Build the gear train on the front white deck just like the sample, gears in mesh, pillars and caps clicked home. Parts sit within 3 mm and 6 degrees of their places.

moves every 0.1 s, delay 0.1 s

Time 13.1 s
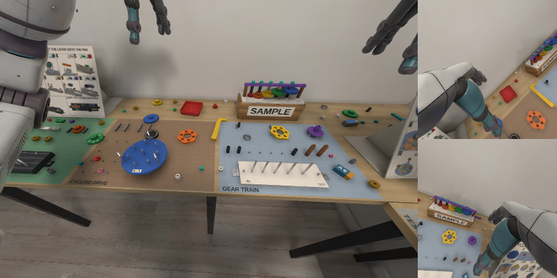C546 R597521336500600501531499595119t521487652i530630654m506630655e653538248 L461518372500600500468500405119t521514652i530370654m506370654e378548327 E519546

hold
R500498500 L500498500
R500495500e500493498 L500495500e501496500
R500490499e500487496 L500490499e501492499
R500485499e500482495 L500485499e501487498
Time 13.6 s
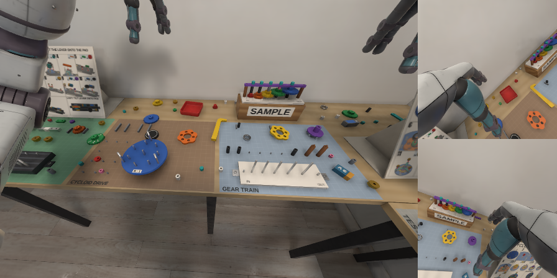C546 R597521337500600501531499595119t521487652i530630654m506630655e654538247 L461518372500600500468500405119t521514652i530370654m506370654e379548328 E519546

R500481499e500479495 L500481499e501482498
R500477499e500475495 L500477500e501478498
R500474500e499472496 L500474500e502476499
R500470500501500500500e498470497 L500470499501500500500e503474500
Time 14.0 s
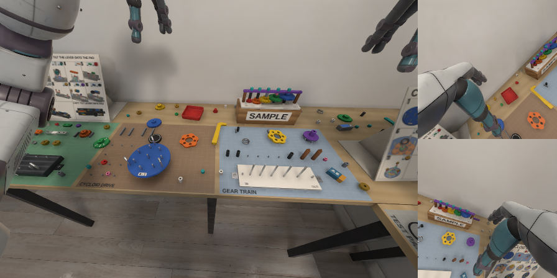C546 R598520339500600501531499595119t521487652i530630654m506630655e654536248 L462517374500600500468500405119t521514652i530370654m506370654e380548330 E519546

R500473500e499473497 L500473499e503477499
R500475499e499475497 L499475500e502477499
R500479500e499478498 L500479500e501479498
R500478500e499477498 L500479500e501479498
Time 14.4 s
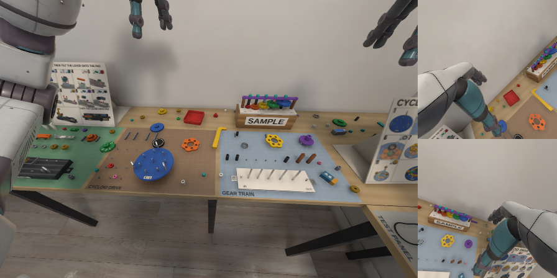C546 R599518340500600502531499595119t521487652i530630654m506630655e654534249 L462515376500600501468501405119t521514652i530370654m506370654e382547331 E519546

R499479500e499477497 L500479500e501480498
R500477500e499476497 L500477500e501479498
R500476500e499475497 L500476499e501477498
R500476500e499475496 L500476499e501478498
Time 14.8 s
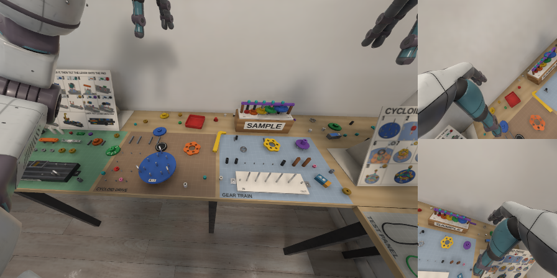C546 R599518343500600502531499595119t521487652i530630654m506630655e654534250 L463515378500600501468501405119t521514652i530370654m506370654e383547333 E519546

R500477499e499475496 L500476500e501478498
R500477499e499475496 L500477500e501478497
R500476500e499474495 L500477500e500477497
R500477500e499475495 L499477500e500478496
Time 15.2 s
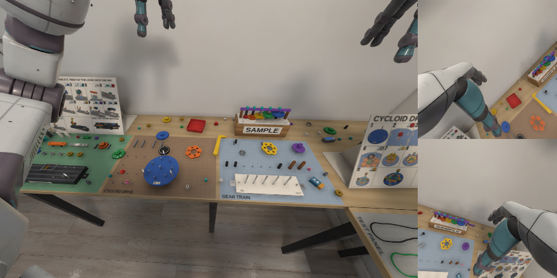C546 R600519345500600501531499595119t521487652i530630654m506630655e654533251 L464515380500600501468501405119t521514652i530370654m506370654e384548334 E519546

R500476499501500499500e498474494 L499476499e500477496
R499474499e498472494 L500474499501500499500e500475495
R499474499e498471493 L500474499e500475495
R500478499e498473493 L500477499e499477494
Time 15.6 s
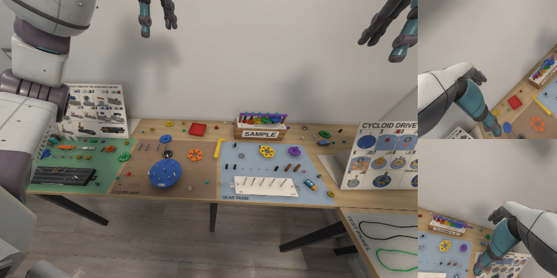C546 R601519349500600502531498595119t521487652i530630654m506630655e655533253 L465516384501600502468502405119t521514652i530370654m506370654e386549336 E519546

R500478500e498474492 L500478499e500477494
R500478500e497474492 L500478500e500476493
R500476500e496472491 L500477500e500475492
R500478499e496472489 L500479500e499475491
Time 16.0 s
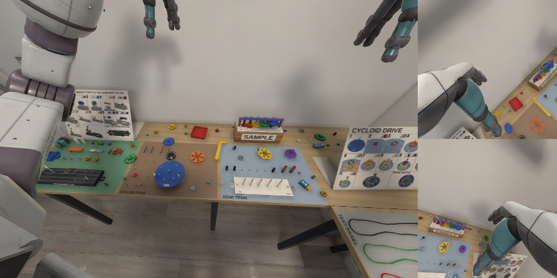C546 R603521354500600502531498595119t521487652i530630654m506630655e655533255 L467518389501600502468502405119t521514652i530370654m506370654e387550339 E519546

R500478499e496472489 L500479500e500476490
R500482500e495474488 L500481500e500477490
R500486501e494476488 L500484501500500500500e500480488
R501491502500500501500e494479488 L501491502e499483487
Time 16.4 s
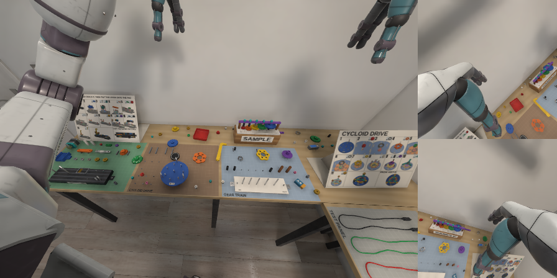C546 R606525362500600502531498595119t521487652i530630654m506630655e656533259 L470521397501600502467502405119t521514652i530370654m506370654e390552343 E519546

R501496503499500501500e495486491 L501497503499500501500e501490491
R501503503 L501503503e503499497
R501505503 L501504503
R501501502
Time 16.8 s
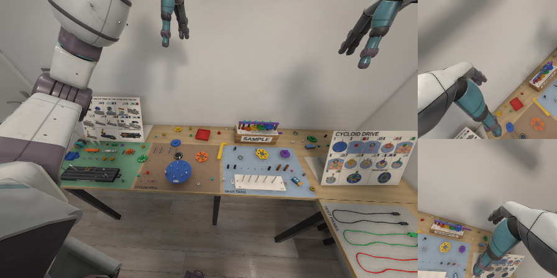C545 R608530368499600500531500595119t521487652i530630654m506630655e656535261 L471527403500600500467500405119t521514652i530370654m506370654e392555345 E519546

hold
hold
hold
B501498502
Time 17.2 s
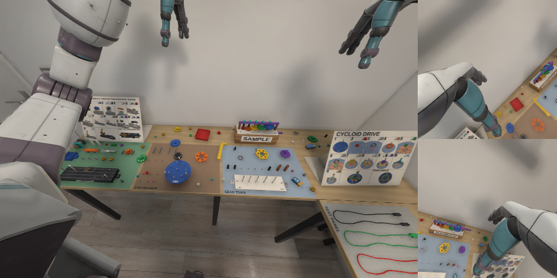C546 R608529368499600501531499595119t521487652i530630654m506630655e656535261 L471526403500600501467500405119t521514652i530370654m506370654e392555345 E519546

B502493507
L501500501 B505486513
B508480520
B510474525
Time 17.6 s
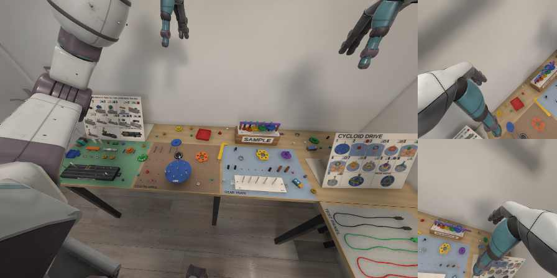C546 R608529367500600501531499595119t521487652i530630654m506630655e657535261 L471526403500600501467501405119t521514652i530370654m506370654e393555345 E519546

B512470530
B513466533
B514464535
B515463536
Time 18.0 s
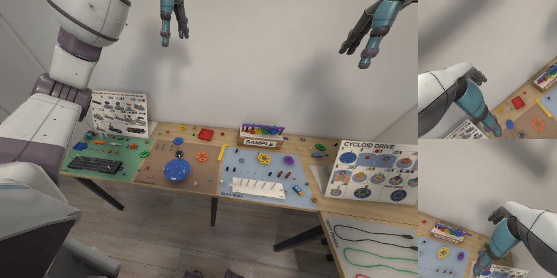C546 R608529367500600501531499595119t521487652i530630654m506630655e656534261 L471526403500600501467501405119t521514652i530370654m506370654e392555345 E519546

B515464536
B514465535
B513468532
B511472528
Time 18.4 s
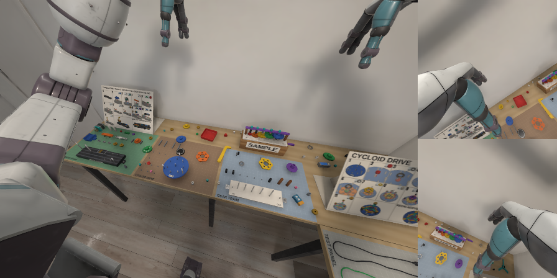C546 R607529367499600501531499595119t521487652i530630654m506630655e656534261 L471526403500600501467501405119t521514652i530370654m506370654e392555345 E519546

B509477523
B506483517
B504490511
hold
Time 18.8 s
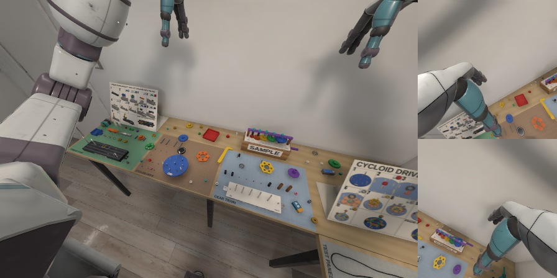C546 R607529367499600501531499595119t521487652i530630654m506630655e655534261 L471526403500600501467501405119t521514652i530370654m506370654e392555345 E519546

hold
hold
hold
hold
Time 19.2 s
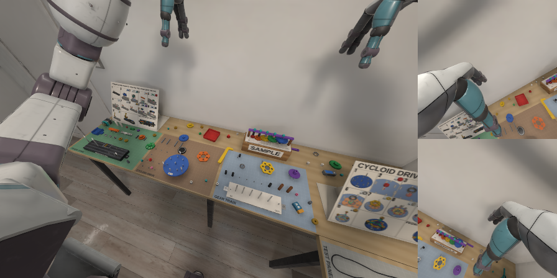C546 R608529367500600501531499595119t521487652i530630654m506630655e657534261 L471526403500600501467501405119t521514652i530370654m506370654e393555345 E519546

hold
hold
hold
hold
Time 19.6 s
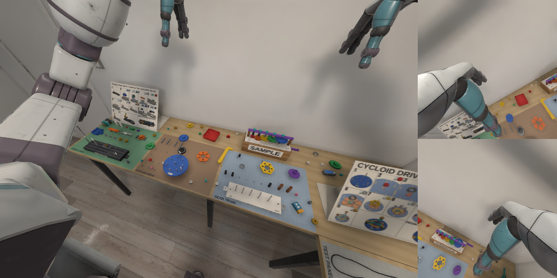C546 R608529367499600501531499595119t521487652i530630654m506630655e656534261 L471526403500600501467501405119t521514652i530370654m506370654e392555345 E519546

L499500500 E497501
R500500500 E484506
E466514
E456518
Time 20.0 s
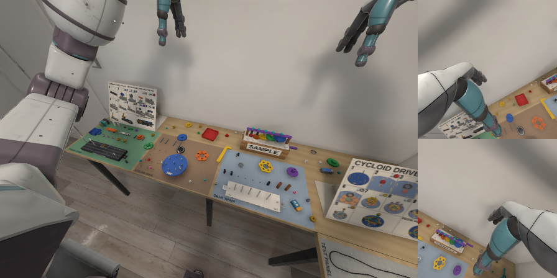C547 R601529373499600501526499596119t521487652i530630654m506630655e654534268 L463525401500600501472501404119t521514652i530370654m506370654e387554340 E516547

E463515
hold
hold
hold
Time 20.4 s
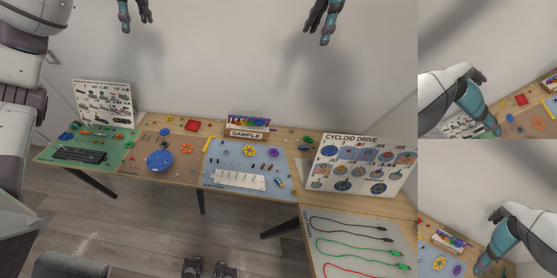C550 R582528385499600501514499599119t521487652i530630654m506630655e649533288 L442524396500600501484501401119t521514652i530370654m506370654e374554325 E509550

hold
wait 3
R499500500
R498501500500500501500
R495502500500499503500
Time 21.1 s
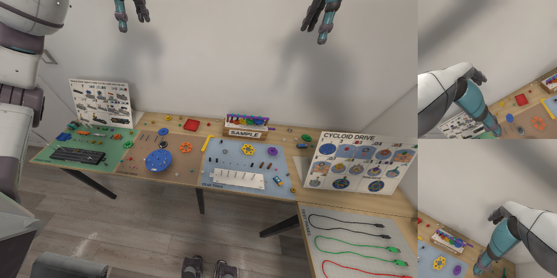C550 R581528385499600501514499599119t521487652i530630654m506630655e648533288 L441524396500600501485501401119t521514652i530370654m506370654e374553325 E509550

R492503501500498505500e502501498
R489504501500498506500e503500496
R486505500501498508500e503501496
R483505500501498510500e503504495
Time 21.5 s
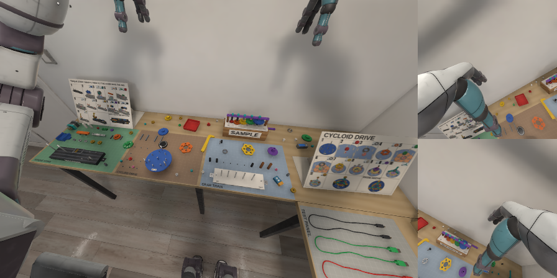C550 R577529385491600501511500599119t521487652i530630654m506630655e649534287 L441524396500600501485501401119t521514652i530370654m506370654e374553325 E509550

R480507500500498512500e504505495
R478506499500498515500e505504494
R476506498499498517500e506505493
R474504497499498519500e506506492
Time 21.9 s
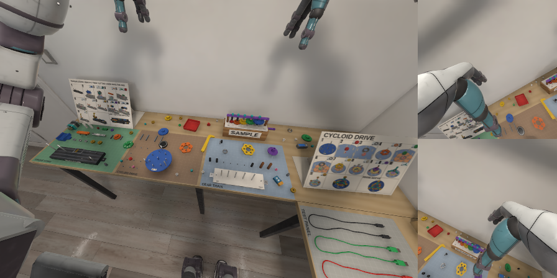C550 R567532384472596500508502600119t521487652i530630654m506630655e651535285 L441524395500600500485500401119t521514652i530370654m506370654e374554325 E509550

R471501496498498520500e505505492
R469501494497498522500e506506491
R469499493496499525500e507507490
R469495493495500527500e508508489
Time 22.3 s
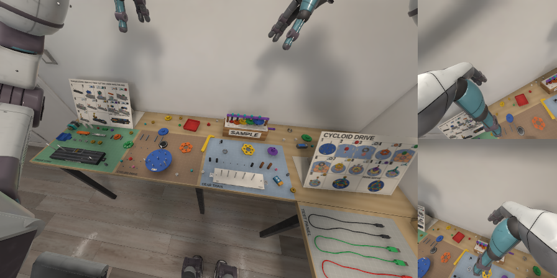C550 R553532382445584495504508600119t521487652i530630654m506630655e653537283 L441524396500600501485501401119t521514652i530370654m506370654e374554325 E509550

R471491493494501529500e508508489
R473487493493502531500e508508488
R476484493491503533500e508508486
R480479493490504534500e508508486
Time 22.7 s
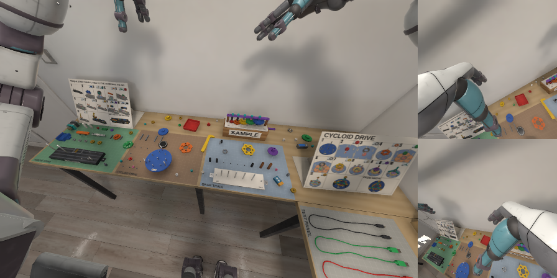C550 R541525379416554490500519598119t521487652i530630654m506630655e655540278 L441524395500600501485501401119t521514652i530370654m506370654e374553325 E509550

R486476496488505536500e508508485
R492476499486507537500e508509486
R499473503484508538500e508508485
R507473507482509539500e508508485
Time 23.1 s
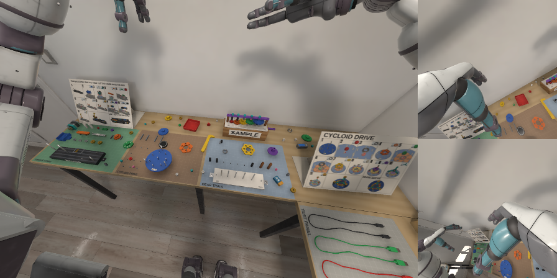C550 R536513378400505492494537593119t521486652i530630654m506630655e659543273 L441524396500600501485501401119t521514652i530370654m506370654e374554325 E509550

R514472510478510542500e508508485
R518472510473509545500e507507486
R520475509469507546500
R522480510466505545500
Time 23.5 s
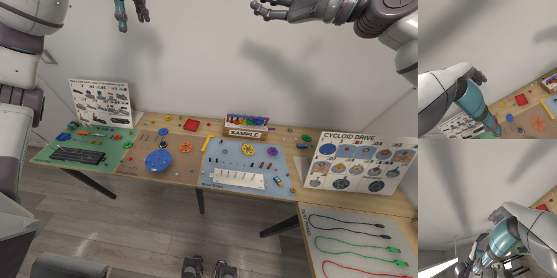C550 R543499383415448513475559576119t521486652i530630654m506630655e661545267 L441524395500600501485501401119t521514652i530370654m506370654e374553325 E509550

R524488511465504544500
R527496513465504544500
R529504514465504545500
R531512514466504545500
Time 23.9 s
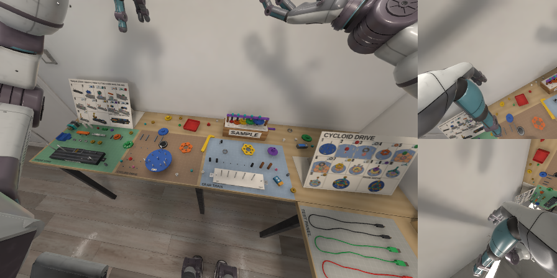C550 R556495390459423550438563546119t521486652i530630654m506630655e663546263 L441524396500600501485501401119t521514652i530370654m506370654e374553325 E509550

R531521513466504544500e503506491
R530528511466504544500e504503490
R529534508467505544500e504501490
R526542504468506543500e504502490
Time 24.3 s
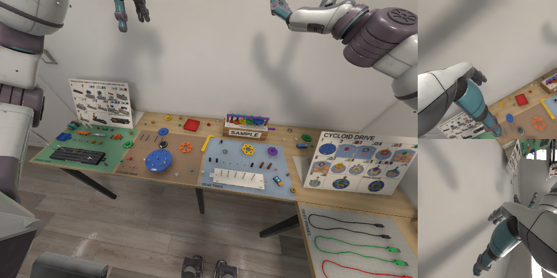C550 R571507396506446584409531527119t521486652i530630654m506630655e665548259 L441524396500600501485501401119t521514652i530370654m506370654e374553325 E509550

R523545501469507542500e504501490
R520549497470508541500e503501491
R518552492470509540500e503501490
R515554488471511539500e503501491
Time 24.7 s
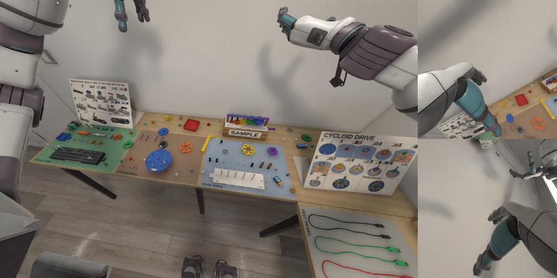C550 R581530396533499594406487533119t521486652i530630654m506630654e666549255 L441524396500600501485501401119t521514652i530370654m506370654e374554325 E509550

R512552484473512537500e503500491
R508552480474513535500e502501493
R506550476475514533500e502501493
R504547474476515530500e502501493
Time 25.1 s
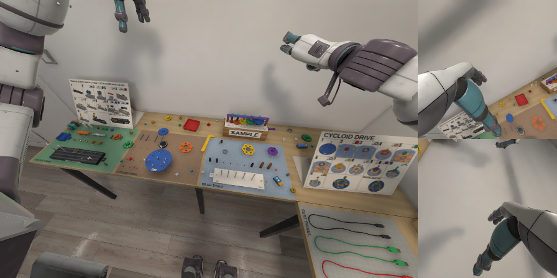C550 R585553387536550579429461558119t521486652i530630654m506630654e667549251 L441524395500600501485501401119t521514652i530370654m506370654e374553325 E509550

R503545472477516527500e502500494
R502541470478517525500e501500495
R501540469479517523500e502500494
R500535469481516521500e501500494
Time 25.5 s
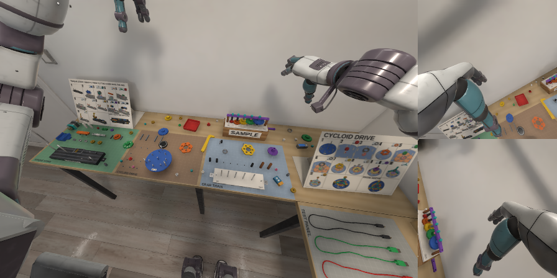C550 R585573374527582550460462583119t521486652i530630654m506630654e668550249 L441524396500600501485501401119t521514652i530370654m506370654e374553325 E509550

R500531470482516518500e501500495
R499528470483515515500e501501497
R499524472485515513500e501500497
R499523473486514511500e501501497
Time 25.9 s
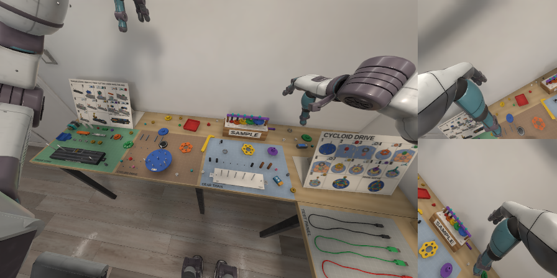C550 R585586360514596525487477596119t521486652i530630654m506630654e669550246 L441524396500600501485501401119t521514652i530370654m506370654e374554325 E509550

R499517476488512510500e500500497
R499515478489511508500e501499498
R499514480490510506500
R499510483492508505500
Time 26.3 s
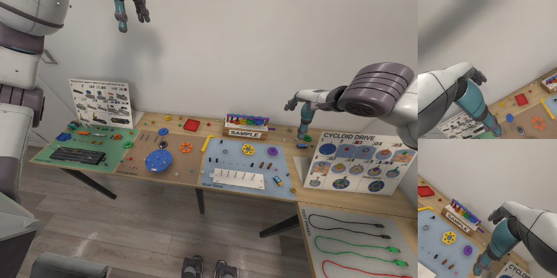C550 R584592350505600509505491599119t521486652i530630654m506630654e669550245 L441524395500600501485501401119t521514652i530370654m506370654e374553325 E509550

R499508486493507504500
R500506489495505503500
R499504493496503502500
R500502496498502501500
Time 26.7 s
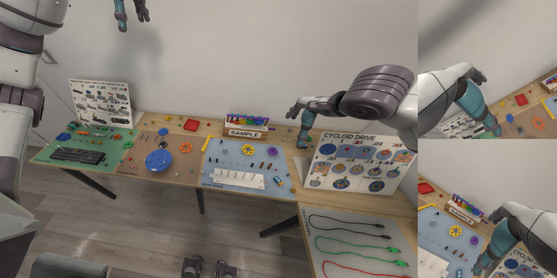C550 R584595345500600501513499599119t521486652i530630654m506630654e669550244 L441524395500600501485501401119t521514652i530370654m506370654e374553325 E509550

hold
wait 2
Rm500498500
Ri497500500m500476498
Ri494500500m500447482
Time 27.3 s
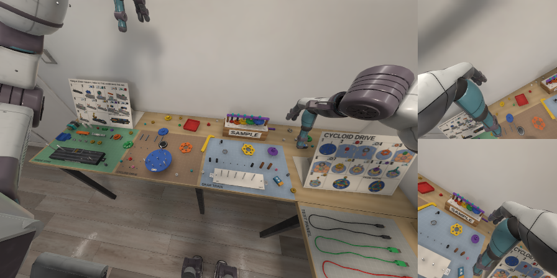C550 R584595344500600500514500599119t521486652i530630654m506628654e669550244 L441524395500600501485501401119t521514652i530370654m506370654e374553325 E509550

Ri493500499m502434454
Ri495500499m503452449
Rm502479464
hold
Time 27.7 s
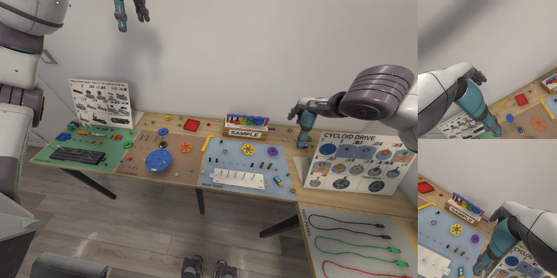C550 R584595344500600500514500599086t521486652i522629653m508557606e669550244 L441524395500600501485501401119t521514652i530370654m506370654e374553325 E509550

Rm500498492
Rm500500494
hold
hold
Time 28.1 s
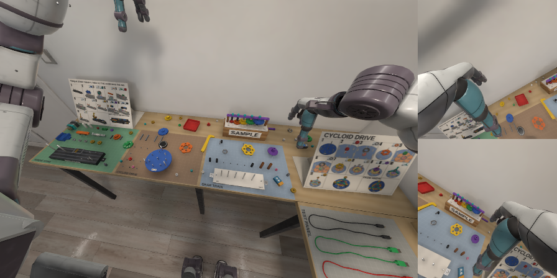C550 R584595344500600500514500599085t521486652i522629653m508554594e669550244 L441524395500600501485501401119t521514652i530370654m506370654e374553325 E509550

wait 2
Li498500500m500512500
Li495500500m500542491
Li493500499m501567464
Li494500499m502558446
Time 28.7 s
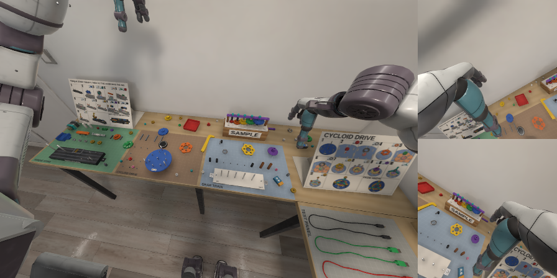C550 R584595344500600500514500599085t521486652i522629653m508554593e669550244 L441524395500600501485501401107t521514652i526371653m506401650e374553325 E509550

Lm501530455
Lm501508475
Lm501502490
Lm501501495
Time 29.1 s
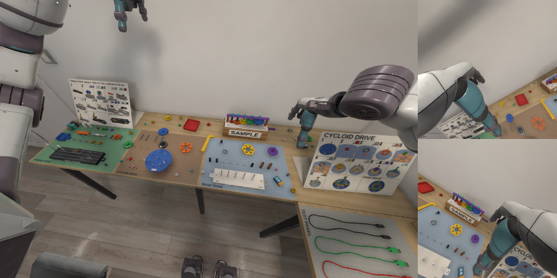C550 R584595344500600500514500599085t521486652i522629653m508554593e669550244 L441524395500600501485501401085t521514652i522371653m508445597e374553325 E509550

hold
Lm500500499
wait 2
R500501500t500502500i499491502 L499502499t500498500i500509502e496497496
R501504500500502500500t500505501i500488502 L497504498t500495501i500512502e490496491
